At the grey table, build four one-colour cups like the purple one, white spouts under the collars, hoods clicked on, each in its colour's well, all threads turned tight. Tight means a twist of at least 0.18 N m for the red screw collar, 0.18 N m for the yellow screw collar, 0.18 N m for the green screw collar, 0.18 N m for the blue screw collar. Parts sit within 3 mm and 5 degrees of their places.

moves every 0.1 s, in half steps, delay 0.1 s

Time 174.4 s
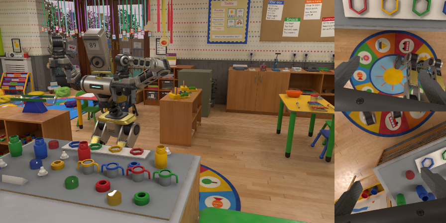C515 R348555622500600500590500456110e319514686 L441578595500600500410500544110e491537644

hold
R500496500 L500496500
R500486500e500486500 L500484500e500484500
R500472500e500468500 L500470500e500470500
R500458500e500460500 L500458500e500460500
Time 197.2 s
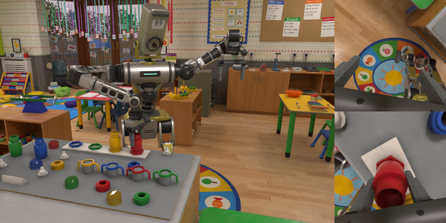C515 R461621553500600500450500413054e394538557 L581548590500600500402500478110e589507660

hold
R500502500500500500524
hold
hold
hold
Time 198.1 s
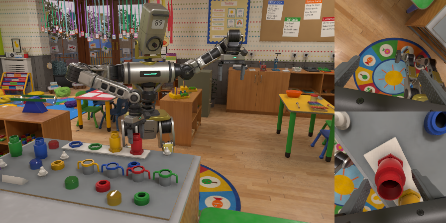C515 R461614553500600500450500413078e394534557 L581548590500600500402500478110e589507660

R448428497500506500500
R420460494500508500500
R402486493502508500500
R395500494502510502500e413506560
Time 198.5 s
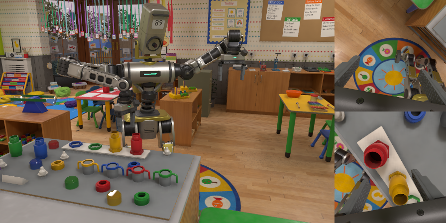C515 R447601552501600500446500416078e380529564 L581548590500600500402500478110e589507660

R395504494500510502500
R398504493500510500500
R396504492500510500500
R394506492500510502500
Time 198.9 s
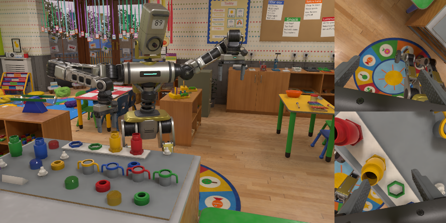C515 R424602550501600500440501420078e361532579 L581548590500600500402500478110e589507660

R395506494500510502500
R395504494500510502500
R396504492500510502500
R396504492500512500500
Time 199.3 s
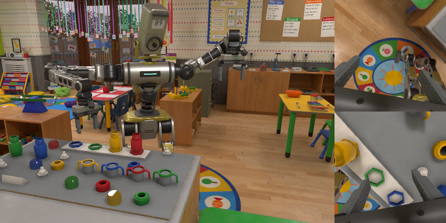C515 R400603549500600500434500425078e349540596 L581548590500600500402500478110e589507660

R396504492502512500500
R396504492500510502500
R398506493500510502500
R397504495500510502500
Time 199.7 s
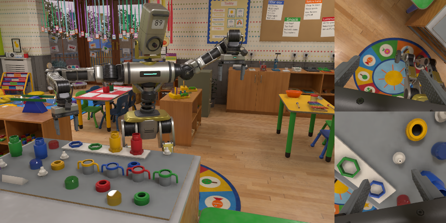C515 R377604547500600500428500431078e344545610 L581548590500600500402500478110e589507661

R395504494500510502500e497516528
R396504492500510500500e499516518
R408510492500508500500
R430520496500506502500
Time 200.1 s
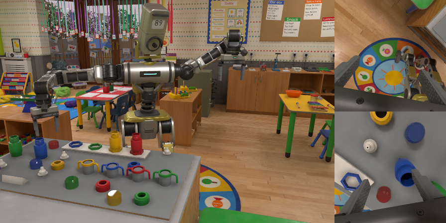C515 R354605545501600500423501437078e343549616 L581547590500600500402500478110e589507660

R456522498500506502500
hold
R498502498
hold
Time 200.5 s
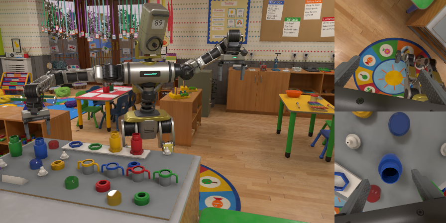C515 R346608545500600500421500439078e343549617 L581548590500600500402500478110e589507660

hold
R500500500
R500504500
R500520500
R500540500
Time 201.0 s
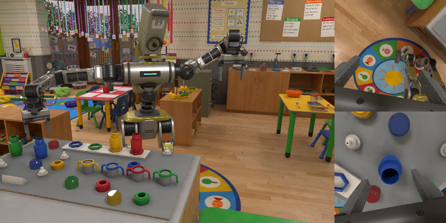C515 R346609544500600500421500439078e343549616 L581548590500600500402500478110e589507660

R500554500
R500558500
R500548500
R500534500
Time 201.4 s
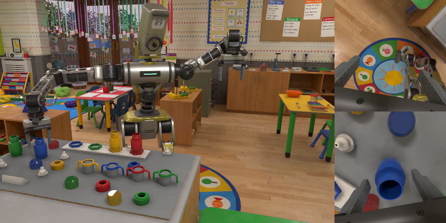C515 R346620544500600500421500439078e343548615 L581548590500600500402500478110e589507660

R500518500
hold
hold
R500500500500500500472
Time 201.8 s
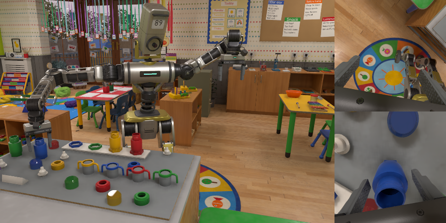C515 R346624544500600500421500439078e343548613 L581548590500600500402500478110e589507660

hold
hold
hold
R502496502
R512478512500500500495
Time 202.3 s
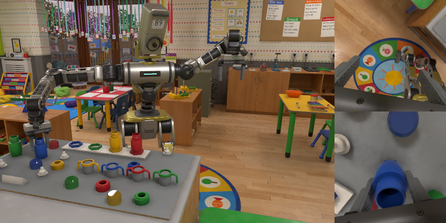C515 R346624544500600500421500439054e343548613 L581548590500600500402500478110e589507660

R528460525500502500500
R551462547500506500500
R568474566500508500500
R575480574500510500500
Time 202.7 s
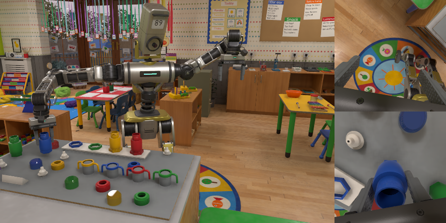C515 R353617550500600500419500441054e343550621 L581548590500600500402500478110e589507660

R577480574502510498500e502518557
R579482574502510498500e505520552
R575486572500510498500
R556506554
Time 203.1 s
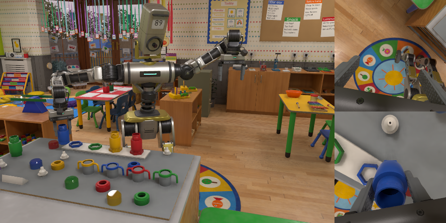C515 R369613567499600500415499447054e343554634 L581548590500600500402500478110e589507660

R533526534502504498500
R516522515
hold
R500502500
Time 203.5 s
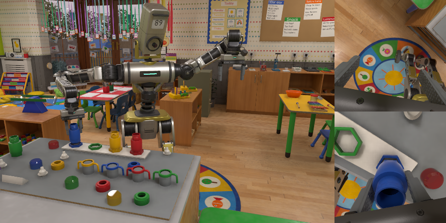C515 R377616575500600500413500450054e343554639 L581548590500600500402500478110e589507660

hold
R500502500
R500510500
R500520500
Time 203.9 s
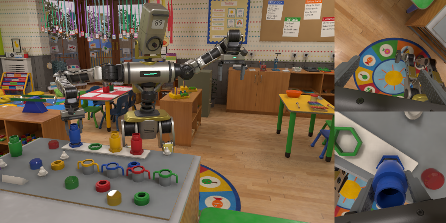C515 R377616575500600500413500450054e343554639 L581548590500600500402500478110e589507660

R498522500
R500520498
R500512500
R500504500
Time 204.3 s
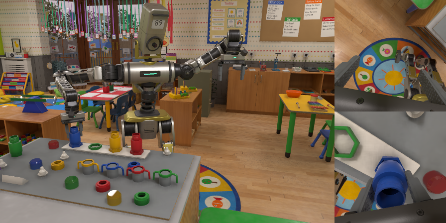C515 R377621575500600500413500450054e343553637 L581548590500600500402500478110e589507660

hold
hold
R500504502500500500524
hold
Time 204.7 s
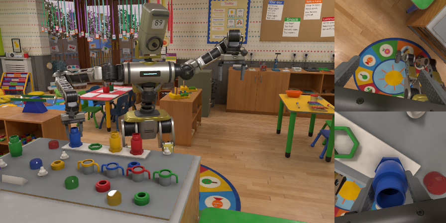C515 R377621575500600500413500450054e343553637 L581548590500600500402500478110e589507660

hold
hold
R500480500e503510505
R500448498e502510511
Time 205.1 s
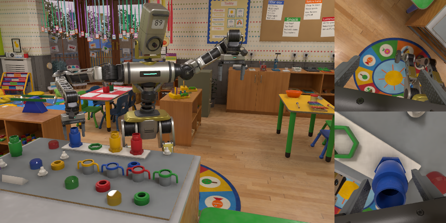C515 R377621575500600500413500450078e343553637 L581548590500600500402500478110e589507660

R491424494e503508507
R473414491502502502500e500502502
R448430483504506503500e499500492
R422462472508510503500e496498485
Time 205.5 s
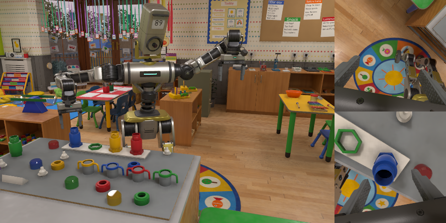C515 R373605574499600500413499451078e344555639 L581548590500600500402500478110e589507660

R404488465508512503500e496492479
R399502464508512503500e496492477
R399506464508512503500
R399508464507512505500
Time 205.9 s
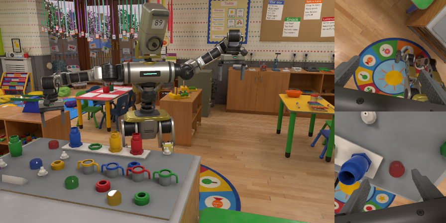C515 R353602566498600506409501459078e343554635 L581547590500600500402500478110e589507660

R399510464507512505500
R399508464506512503500e498488451
R399506464506510503500
R399506464507510505500
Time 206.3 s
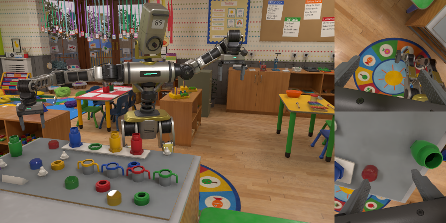C515 R331604558497599512405501468078e342550625 L581548590500600500402500478110e589507661

R410512468507510505500
R429524476505508505500
R454522484501506504500
R479512492
